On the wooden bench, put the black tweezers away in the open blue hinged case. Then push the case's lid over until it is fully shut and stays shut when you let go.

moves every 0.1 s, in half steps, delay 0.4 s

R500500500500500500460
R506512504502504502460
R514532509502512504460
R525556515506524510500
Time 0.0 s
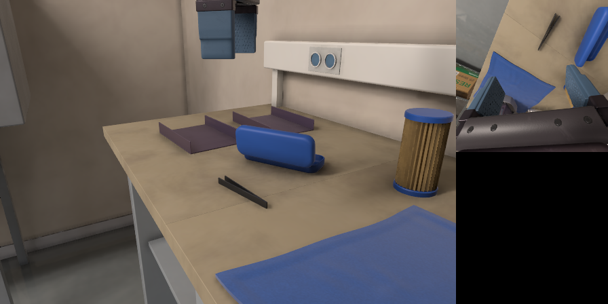C520 R506507364500600500530500595094e543423309

R531578521511538515500
R531594523513550519500
R527600521513554521466
R523600517513548519500
R519600513511538513500
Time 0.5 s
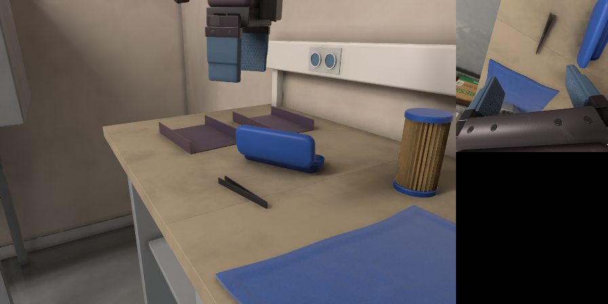C520 R509516367495600504542498591085e543424311

R510586508506526510500
R506564504
R502536502
R500514500
hold
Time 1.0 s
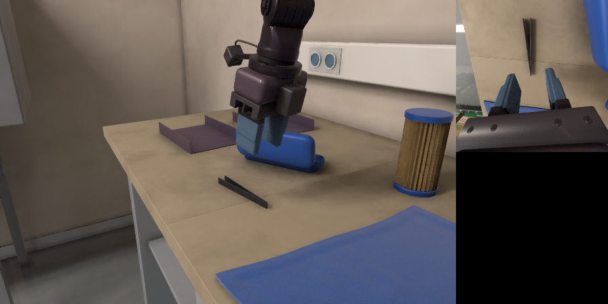C520 R516542371484597519576500565040e542433321

hold
R496500502500500500487
R483510511500504500500
R471524521500510500500
R467538524500510500500
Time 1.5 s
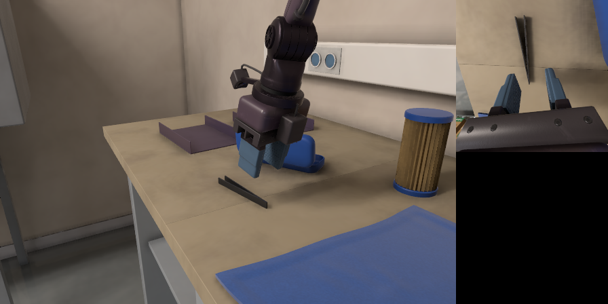C520 R516549372483597520577500563040e542438326

R473546519500508500500
R485542511
R494532504
R498516502
R500506500
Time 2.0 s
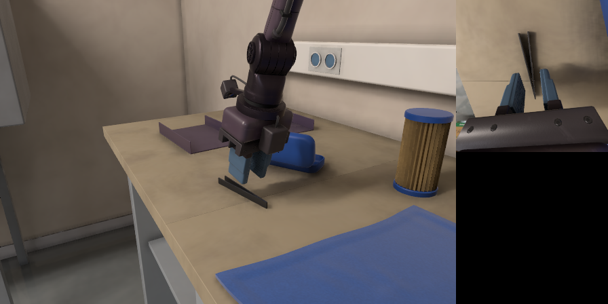C520 R510555376484597521581500559027e537444328

hold
hold
R500500500500500500473
hold
hold
hold
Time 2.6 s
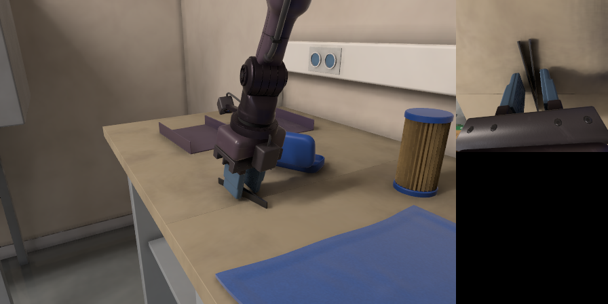C520 R509561377485597521581500558027e534450331

R500504498
hold
R500492500
R502470502
R511442511500498500500
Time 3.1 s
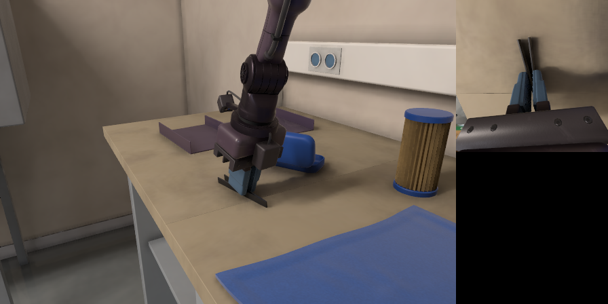C520 R509560377484596521582500558008e534450331

R523420525498494502500
R521444521
R508480510
hold
hold
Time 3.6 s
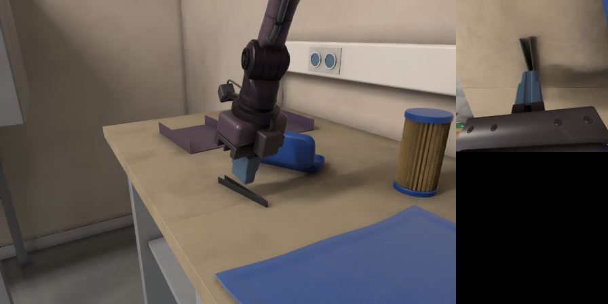C520 R510553378484597521581501558000e536445328

R497518484492500492530
R493538470481502485500
R492556468479502481500
R497564476483502485500
R499554486
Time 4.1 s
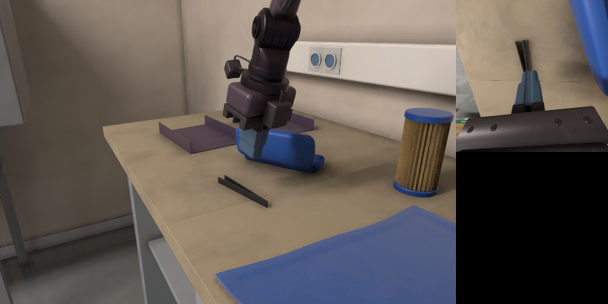C520 R513546381483597519580502560000e540441328

R500538496498500498500
R498520500
hold
R500500500
hold
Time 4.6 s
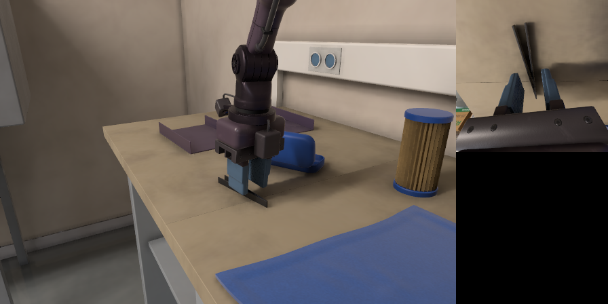C520 R512558374495600506581500559030e531451329

R500500500500500500470
hold
hold
hold
R500496500
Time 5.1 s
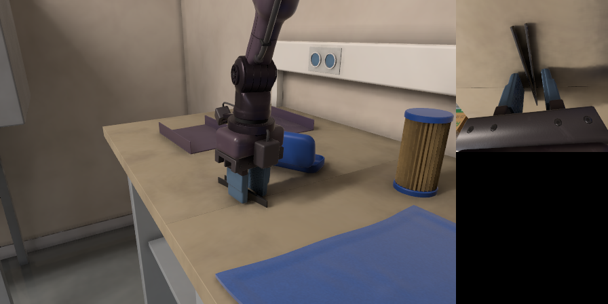C520 R511562374495600506581500559027e530453330

R502474502
R506448508
R517422521498496500500
R532408536496492502500
R547410556492484506500
R560426571489476511500
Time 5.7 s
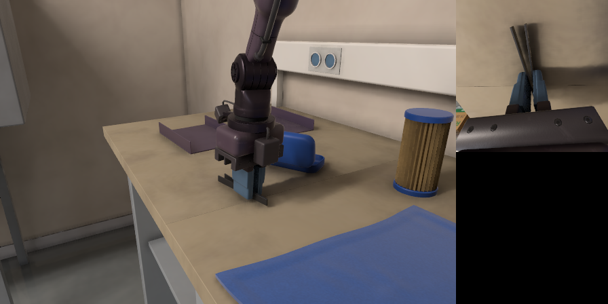C520 R512560374496600506581500559008e531451330

R570450583487472513500e560524541
R576474586487472513500e538554546
R572498585489474513500e525580551
R566516579492478510500e525600551
R551530558496486506500e520594539
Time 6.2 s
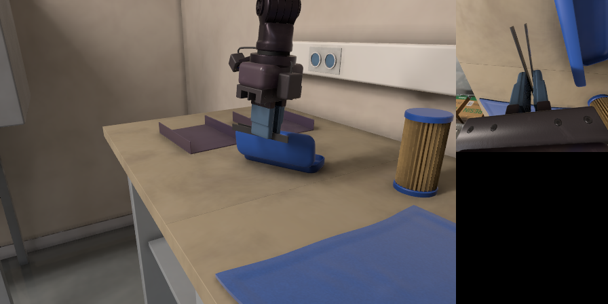C520 R519540384492600501575505566008e543443330

R532536536498492502500e511574525
R515524517e505542512
R504510506
hold
hold
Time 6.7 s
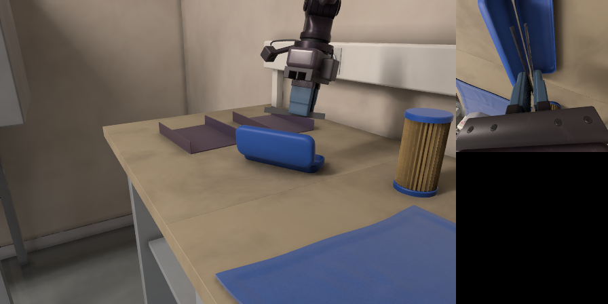C520 R539538407483598487556521580008e551463343

R484522507e490530504
R471546511e486560507
R468570504e488570507
R478576497
R486566495
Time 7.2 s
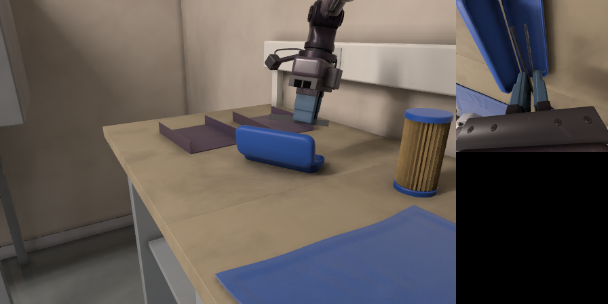C520 R541541409483598487555521581008e552469344

R492544494
R496522498
hold
R500500500
hold
